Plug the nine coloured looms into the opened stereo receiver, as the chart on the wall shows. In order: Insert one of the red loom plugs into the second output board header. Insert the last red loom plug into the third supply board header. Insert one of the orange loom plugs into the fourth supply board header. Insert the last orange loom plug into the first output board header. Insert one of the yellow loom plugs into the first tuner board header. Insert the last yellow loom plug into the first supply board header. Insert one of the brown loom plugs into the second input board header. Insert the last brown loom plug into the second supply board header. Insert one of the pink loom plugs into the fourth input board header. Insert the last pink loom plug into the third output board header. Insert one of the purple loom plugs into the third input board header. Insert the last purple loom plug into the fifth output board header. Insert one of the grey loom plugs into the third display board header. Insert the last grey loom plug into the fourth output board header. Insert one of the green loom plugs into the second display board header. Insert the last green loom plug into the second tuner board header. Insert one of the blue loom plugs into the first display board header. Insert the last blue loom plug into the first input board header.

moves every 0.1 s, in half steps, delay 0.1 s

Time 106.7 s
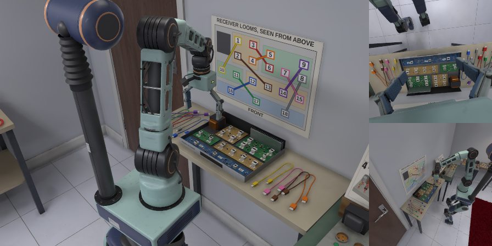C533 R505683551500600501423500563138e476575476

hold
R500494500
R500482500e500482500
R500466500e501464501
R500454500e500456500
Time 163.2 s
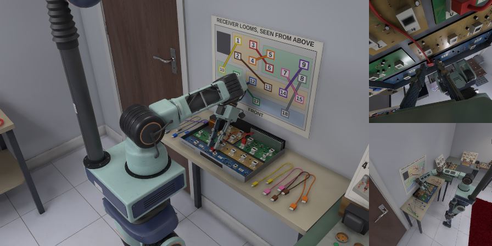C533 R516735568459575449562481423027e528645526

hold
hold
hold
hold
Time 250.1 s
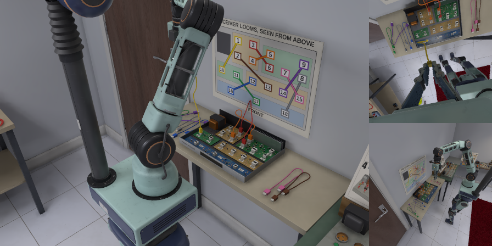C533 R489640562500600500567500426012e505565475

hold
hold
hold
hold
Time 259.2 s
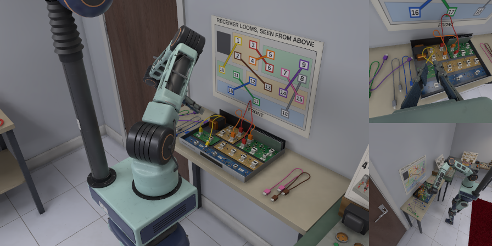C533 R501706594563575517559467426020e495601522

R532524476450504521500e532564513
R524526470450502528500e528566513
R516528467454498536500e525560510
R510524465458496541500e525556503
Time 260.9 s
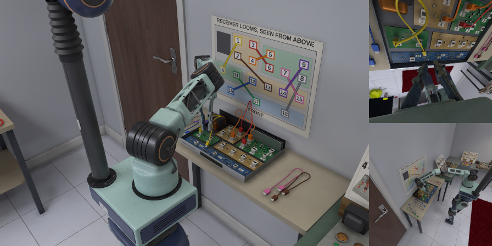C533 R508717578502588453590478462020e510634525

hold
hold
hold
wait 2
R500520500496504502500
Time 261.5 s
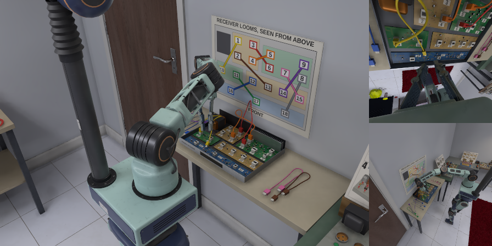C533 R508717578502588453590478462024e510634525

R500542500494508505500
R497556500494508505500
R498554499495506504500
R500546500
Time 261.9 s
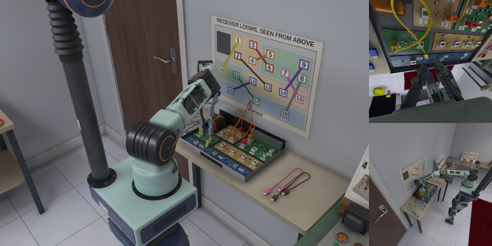C533 R508725578497587450589479459024e506642528

R502532501
R502514501
R500506500
hold
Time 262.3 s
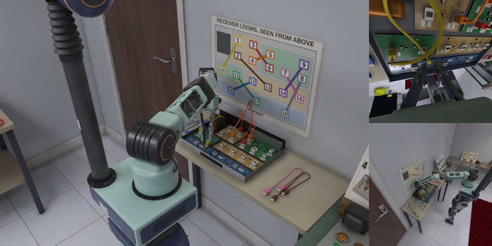C533 R508732578496586449588479458024e502648529

R500500500
hold
hold
hold
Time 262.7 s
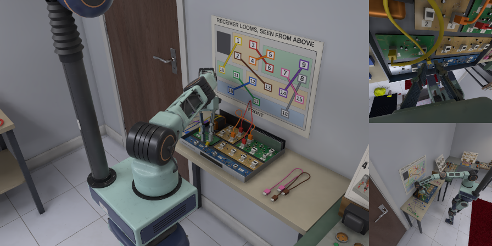C533 R508732578496586449588479458024e502648529

R501506498502500504500
R501512498504500508500
R501516498
R500516500502500504500
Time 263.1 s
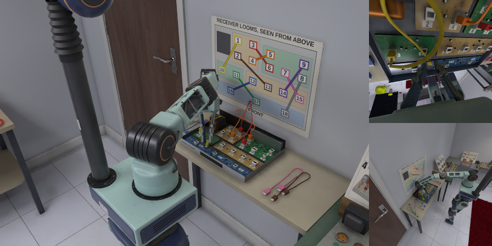C533 R509733578493587450589483458024e504648528

hold
hold
R500500500
R500500500501500498476
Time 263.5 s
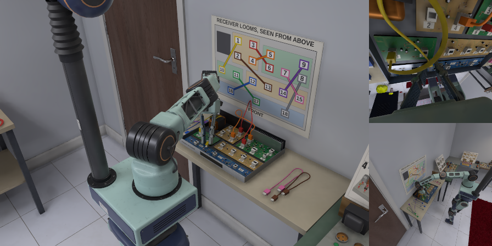C533 R508735578492587451589484458024e505649528

hold
hold
hold
hold
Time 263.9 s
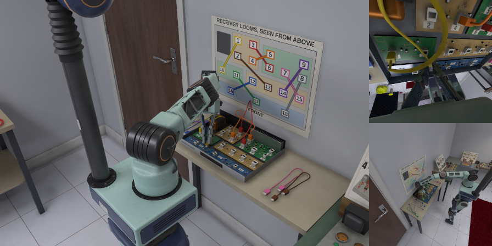C533 R508735578493587451589484458012e505649528

hold
hold
hold
R500472500
R500442500
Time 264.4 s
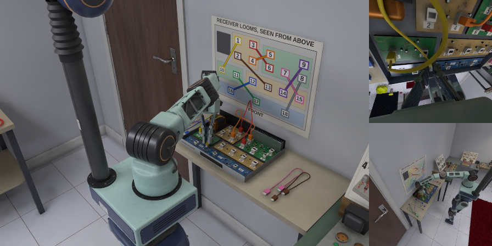C533 R508735578493587451589484458012e505649528

R502424501
R502426501503500500500e524452488
R510434510512502494500
R517446517522504486500
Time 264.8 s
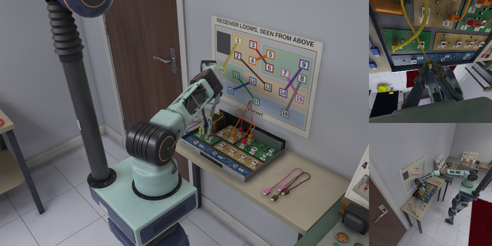C533 R509721578493588453589484458012e510638526

R524468522527506483500
R524488525530506482500
R524496525530506482500
R524496525530506482500
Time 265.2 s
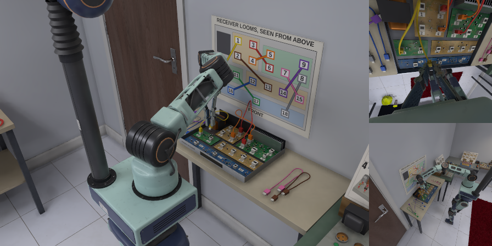C533 R513713583503595470585482451012e518624518

R524496525530506482500
R525496523531506481500
R525496523533506482500e518460469
R524494525533506482500e513464472
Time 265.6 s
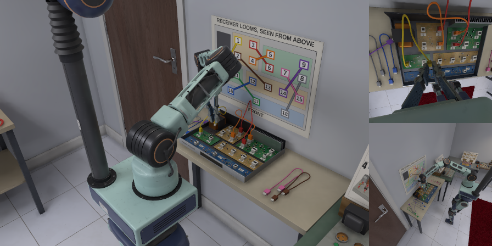C533 R518713587514598489581482444012e522614511

R526496526531506481500e505468479
R524496525530506482500
R525496523530506482500
R525494523531506481500
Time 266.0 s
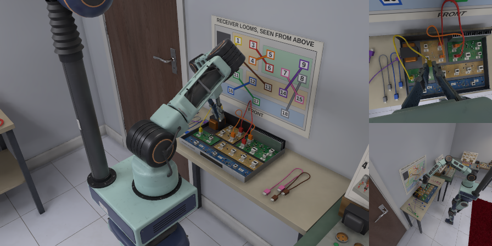C533 R524712593529595514575486436012e524606507

R524494525531506481500
R524494525531506481500
R524494525531506481500
R522498524530506482500e494506508
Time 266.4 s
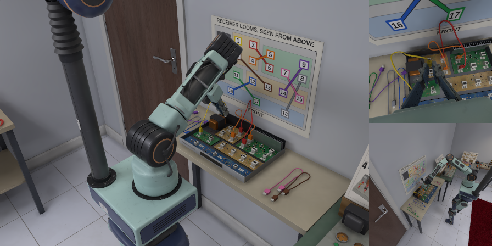C533 R529711598541585531571491430012e521601506

R525512523530506482500e501526516
R524532522527504483500e502544524
R511554515518502489500e504556528
R504568505509502494500
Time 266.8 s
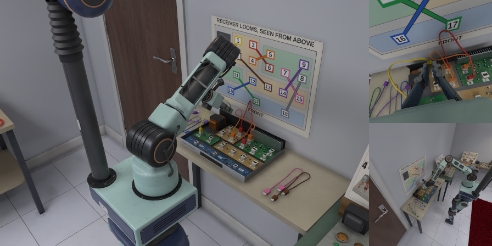C533 R534714604554569548567499426012e520606509

R502562501
R500544500
R501522498
hold
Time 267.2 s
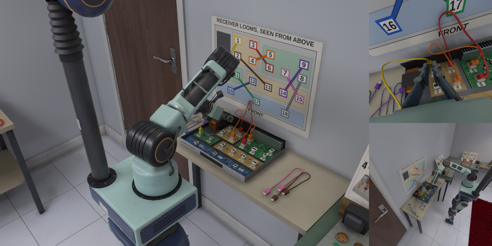C533 R535726605557565550567500425012e521616514

hold
hold
hold
R498506499
R497514498499500502500
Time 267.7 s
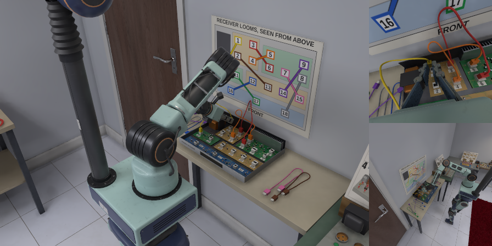C533 R535727604556566550567500426012e521617514

R495518496
R495518496499500502500
R498514499
R502510501
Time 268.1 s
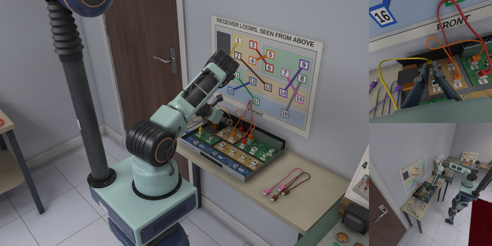C533 R534730604556566550567500426012e521619515

R503508502
R502510504
R500512503e506514499
R498514499
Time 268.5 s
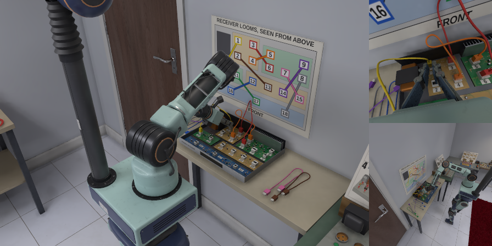C533 R534732604556567550567500425012e521620515

R498512499
R500512500
hold
hold
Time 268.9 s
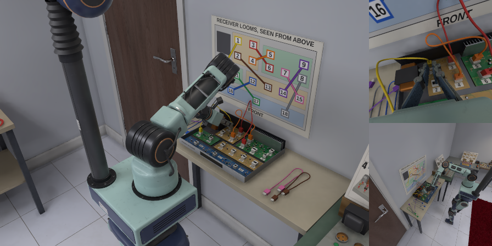C533 R534733604556566550567500425012e521622515

R500514500
R500518500
R500522500
R500526500
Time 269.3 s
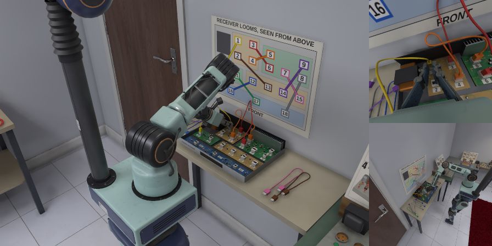C533 R534733604557565550567500425012e521622516

hold
hold
hold
R498508499
R498502499498500503510
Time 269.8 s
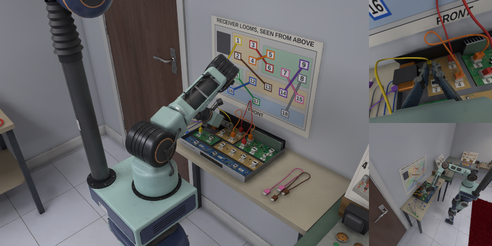C533 R534734604556565550567500425012e521623516

R498500499498500503508
R500498500
hold
R498496499
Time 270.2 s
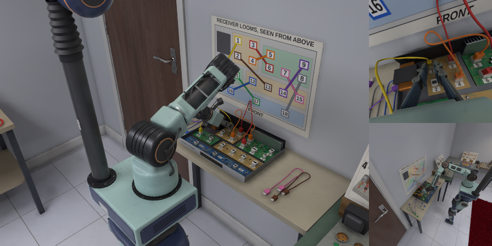C533 R534734604555567550567500425020e521622516

R487480488
R472460474
R459438465e497442480
R457424461e493430475
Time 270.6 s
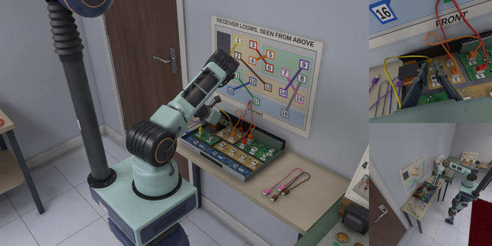C533 R530728600555567550567500426020e521617514

R459412461e488422472
R465404467e483416465
R474398478e479416460
R483398485e477420456
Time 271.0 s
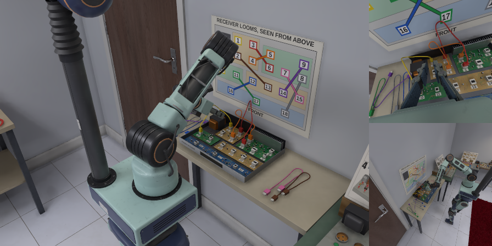C533 R522709592555567550567501426020e519601508

R488414489e478434462
R490432490e481450469
R494456495e488468479
R497476498
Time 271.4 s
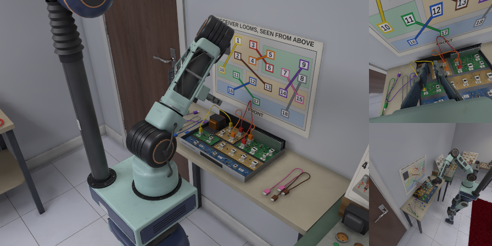C533 R519691590555567550567501426020e514586499

hold
R500498500
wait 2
B500499500
B500494500
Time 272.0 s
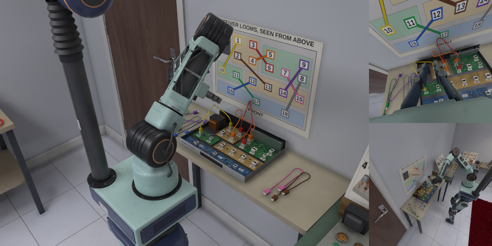C533 R519689590555567550567500425020e513584498

R500500500 B501488500
B501481500
B500476500
B500471500
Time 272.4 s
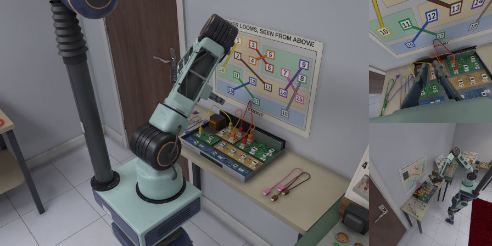C533 R522690587555567550566500425020e517584495

B501468500
B501466500
B501466500
B501467500
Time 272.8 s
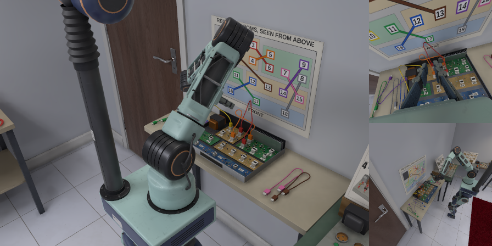C533 R533690575555567550566500425020e526584484

B501468500
B500471500
B500475500
B500480500
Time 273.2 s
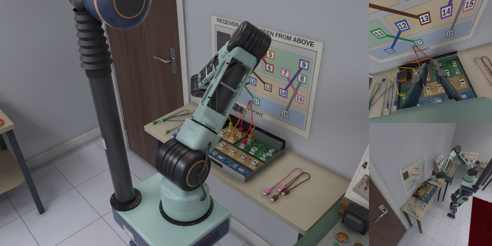C533 R542689565555567550567500425020e535584474

B501486500
B501492500
hold
hold
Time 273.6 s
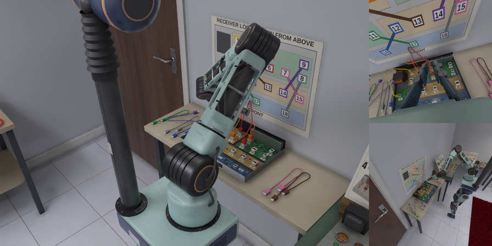C533 R545689561555567550567500425020e540584469

hold
hold
hold
R506502485493500507507
R512504469485500517500
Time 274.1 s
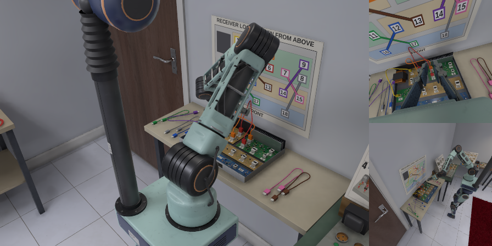C533 R545689561555567550567500425020e540584469

R517502456481500523500
R519504450477500525500
R519504450476500527500
R520504448476500527500e534498453
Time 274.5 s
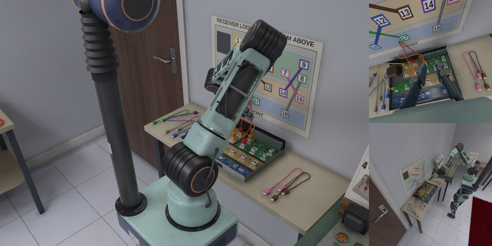C533 R548690553544580539567500425027e542579460

R520504448476500527500e542510456
R520506448476500527500
R519510447474500528500
R518512449474500528500
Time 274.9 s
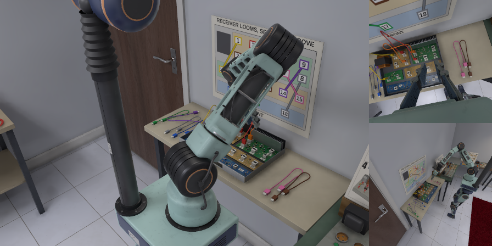C533 R553691541527593524567500425027e550580451

R519516447474500528500
R519520447476500527500
R519524447476500527500
R519526450476498527500
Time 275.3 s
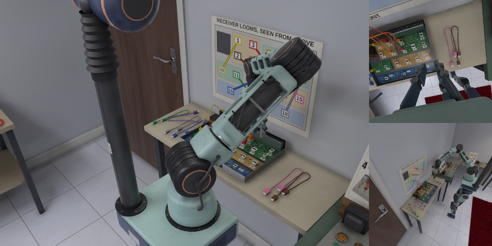C533 R557694530507600506567500426027e560588445

R519530450476500527500
R519536447476500527500
R519538447476500527500e534566505
R520540448476500527500
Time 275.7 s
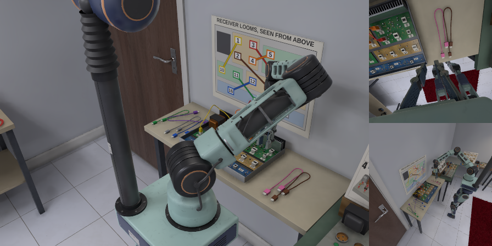C533 R561701519486598488567500426027e567599445

R520544448476500527500
R519548447476500527500
R518548449475498524500
R519546450475498524500
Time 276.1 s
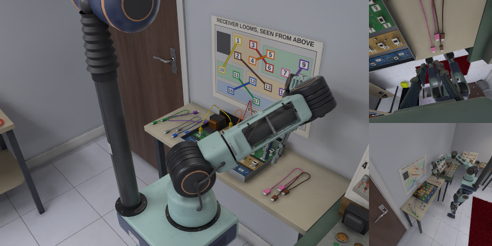C533 R566710507467590471567501426027e573615447

R518544451477500525500
R517542456479500522500
R513532465483498517500
R506520477489498512500
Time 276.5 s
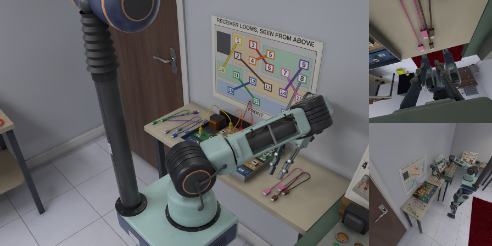C533 R569718498453577458567501426027e575630452

R504510488
R501504496497500500500
hold
hold
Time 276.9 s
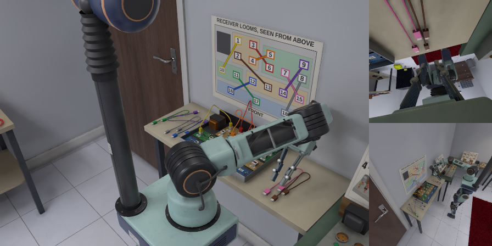C533 R571722494448571452568501426027e575636454

hold
R500520500
R500542500
R498552499500502500500
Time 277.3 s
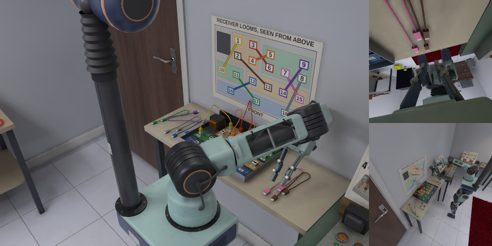C533 R571724494448571452568500426027e575637454

R500550497
R500542500
R499530502
R500516500
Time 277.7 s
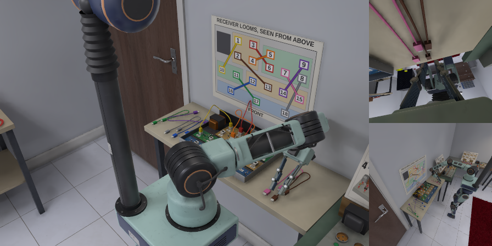C533 R571734493447570452567500426027e574644456

hold
hold
hold
hold
R498508499500502500500
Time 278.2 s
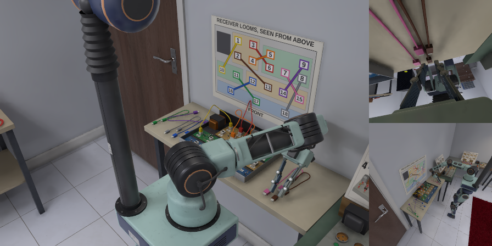C533 R571737494447571452567500426027e574645457

R497516498
R498518496500502500500
R500514500
R500508500
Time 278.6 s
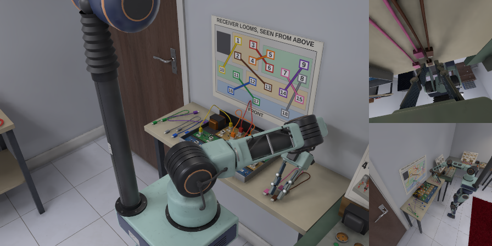C533 R570740493447570453566500425027e574647457

hold
R500500500500500500473
hold
hold
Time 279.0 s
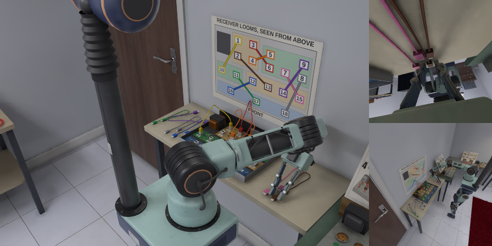C533 R570740493447570453566500425024e574647457

hold
hold
hold
hold
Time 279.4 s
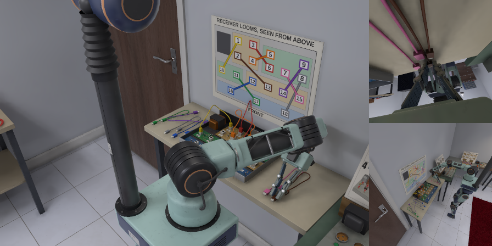C533 R570740493447570453566500425015e574647457

hold
R500472500e507486487
R501444498501500498500
R503426500502500497500
R502416501505500496500
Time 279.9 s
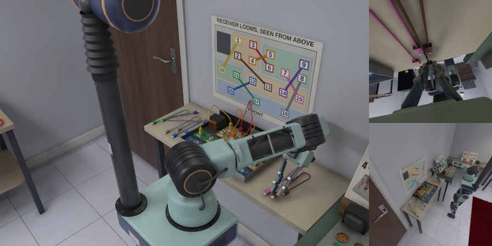C533 R570734493447571453566500425015e575643454

R503410502509500491500
R506402502512500487500
R506398502513500485500
R506398502515500483500e492410450
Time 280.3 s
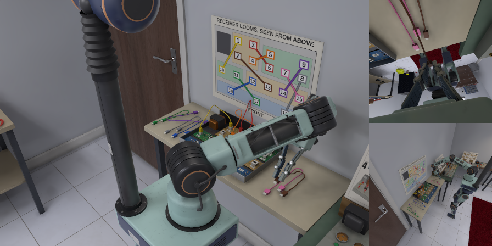C533 R571718493452576457566500425015e576625447

R506400502515500483500
R506398502515500483500
R506398505516500485500
R506398505516500485500
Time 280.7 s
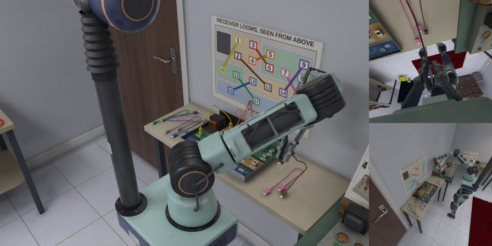C533 R572693494464588468566500425015e573604436

R508398503516500482500
R506400502515500483500
R505398504515500483500e458438459
R506398502516500482500
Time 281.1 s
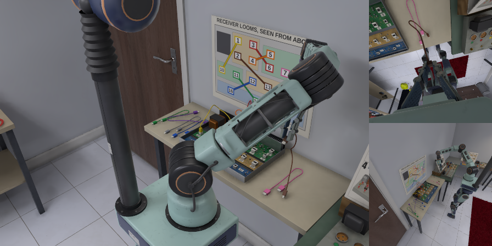C533 R574673495475594478566500425015e564587426

R506400502515500483500
R505400504515500483500
R508406503515500483500
R506412502513500485500
